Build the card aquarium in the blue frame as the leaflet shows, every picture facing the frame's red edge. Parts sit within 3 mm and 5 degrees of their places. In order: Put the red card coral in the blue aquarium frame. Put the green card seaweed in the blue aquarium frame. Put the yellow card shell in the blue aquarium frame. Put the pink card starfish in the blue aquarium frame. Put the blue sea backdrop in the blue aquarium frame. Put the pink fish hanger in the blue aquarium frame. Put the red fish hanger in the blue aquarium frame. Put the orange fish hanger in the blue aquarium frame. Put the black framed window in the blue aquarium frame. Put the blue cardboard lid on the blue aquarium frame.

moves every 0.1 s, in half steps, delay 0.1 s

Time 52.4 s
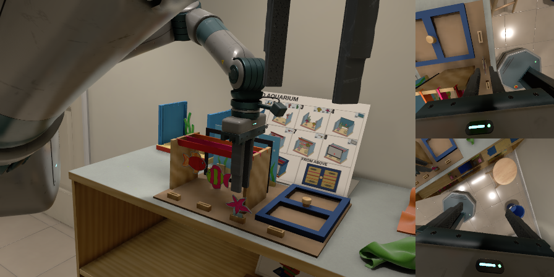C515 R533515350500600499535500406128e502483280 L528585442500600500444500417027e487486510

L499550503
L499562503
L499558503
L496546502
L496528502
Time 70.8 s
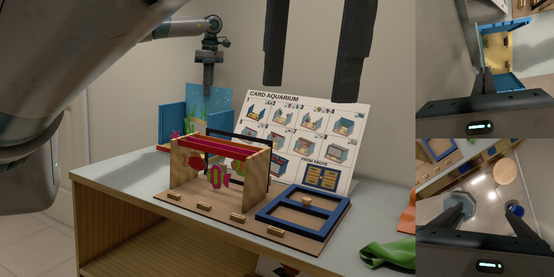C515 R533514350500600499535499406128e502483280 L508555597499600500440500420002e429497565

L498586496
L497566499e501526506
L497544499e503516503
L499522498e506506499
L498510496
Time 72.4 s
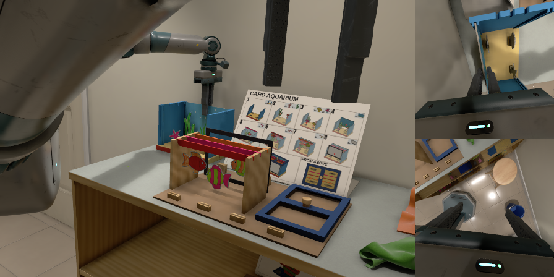C515 R533514350500600499535499406128e502483280 L507571597500600500440500420014e427504567

L499390478
L503390453
L506416416500498500504e497456488
L509450379e490464492
L511482350
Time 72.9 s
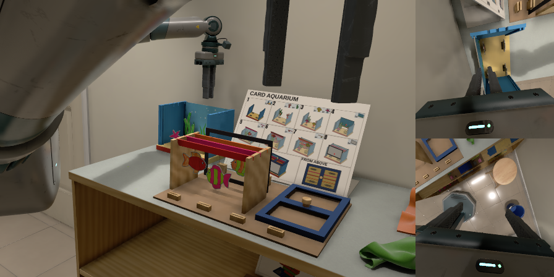C515 R533514350500600499535499406128e502483280 L508553589500600500440500420018e427497566

L511500332500498500500
L512510323
L513512321498498501500e519484489
L513514321e532478483
L513514321497498499500e543476478
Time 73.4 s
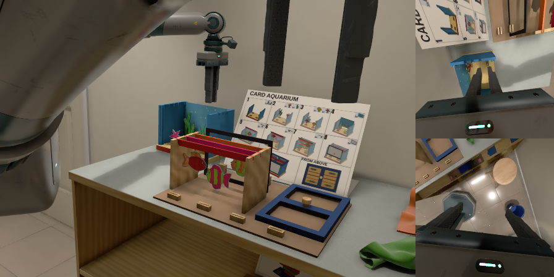C515 R533514350500600499535499406128e502483280 L511553557500600501441501419018e426493565

L513514321497498499504e553472471
L513514321e561470465
L513514321497498499500
L514514320
L514514320496498500500
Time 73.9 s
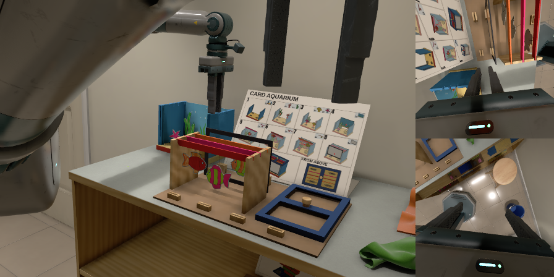C515 R533514350500600499535499406128e502483280 L513556523500600502442502418022e435487559

L514514320496498502500e594468435
L511516328e596470430
L511520341498498501500e590472428
L508526373
L506536416
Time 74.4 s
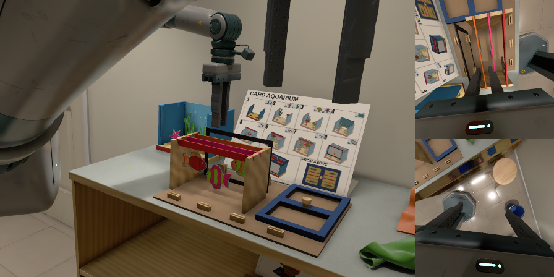C515 R533515350500600499535499406128e502483280 L516559490500600501443501418022e452480547

L502534455
L499524483
hold
hold
L497500499
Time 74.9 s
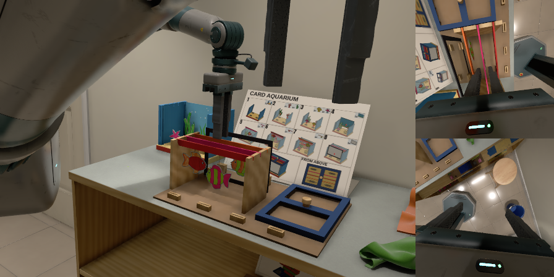C515 R533514350500600499535499406128e502483280 L517564482500600500443500418022e459481542

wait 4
L497500503
hold
hold
L499508503
L499518503
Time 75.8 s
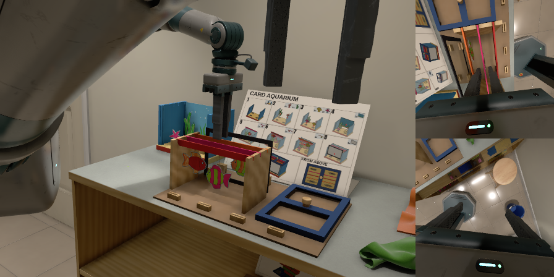C515 R533515350500600499535500406128e502483280 L517565482500600500443500418022e459481542

L499530503
L499538503
L498536501
L498530501
L496518500
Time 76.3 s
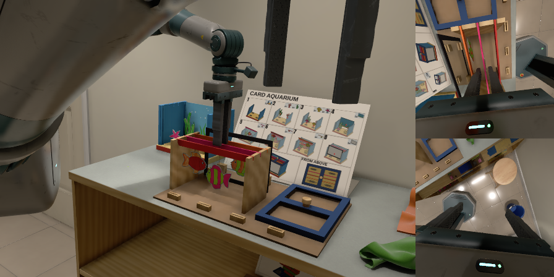C515 R533515350500600499535500406128e502483280 L517570482500600500444500417022e460484543

hold
hold
L498500501500500500478
hold
hold
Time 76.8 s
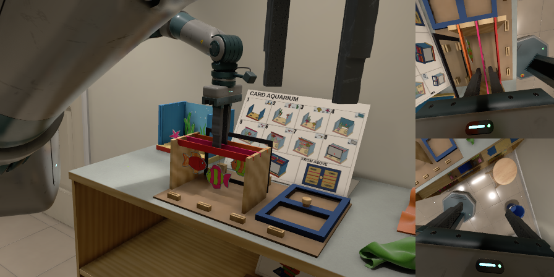C515 R533515350500600499535500406128e502483280 L517572482500600500443500418011e461485543

hold
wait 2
L498482501
L498460501e491478495
L498420501e481458491
L496384502
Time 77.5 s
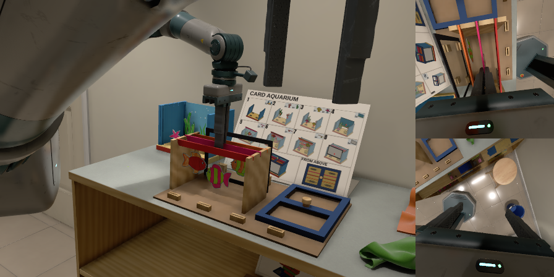C515 R533515350500600499535500406128e502483280 L517571482500600500444500417003e461484543

L496350502
L496332502
L496326502e468430473
L495332509
L491360533
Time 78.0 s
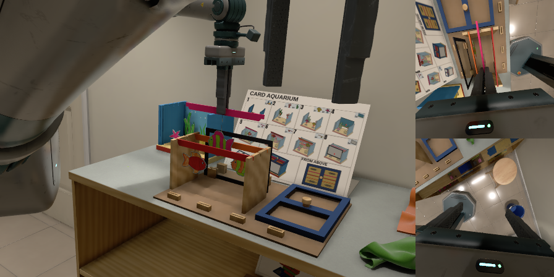C515 R533515350500600499535499406128e502483280 L517544482500600500443500418003e454472540

L486392566
L480428610500502500500
L474454646e434518557
L470468670e428528564
L467474678e427532562
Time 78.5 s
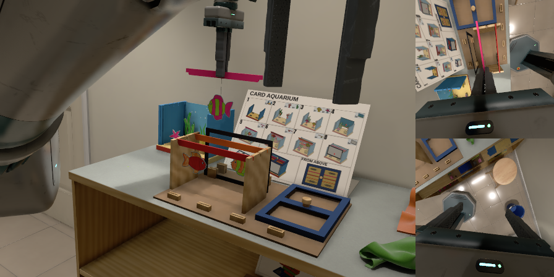C515 R533515349500600499535500406128e502483280 L515523496500600500443500418003e445468543

L466474680502502499500e433534555
L468474680e440534547
L469476681e448532539
L469476681e453518528
L469476681503502501500e462506517
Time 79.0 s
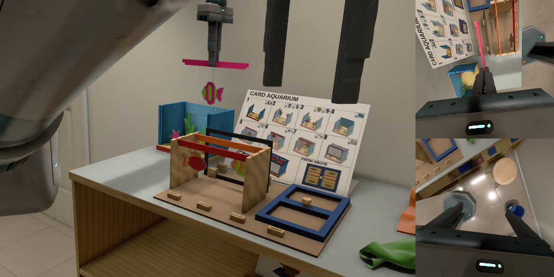C515 R533515350500600499535500406128e502483280 L510518530500600499442499419003e431474554

L469476681e473504512
L469478681e486508508
L468484680e499514507
L470508670e504522509
L472540651504502500500
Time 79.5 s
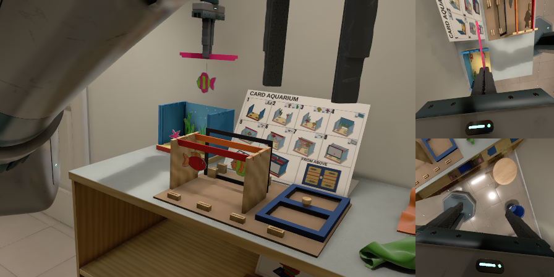C515 R533514350500600499535499406128e502483280 L505514565500600499441499419003e425476557

L480582615
L486616579
L493638543
L496648520
L498648505
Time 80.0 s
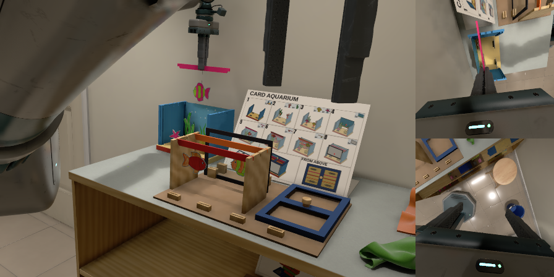C515 R533514350500600499535499406128e502483280 L501529587499600500440500420003e424486562

L497642499
L498618496
L497588497
L498550496
hold
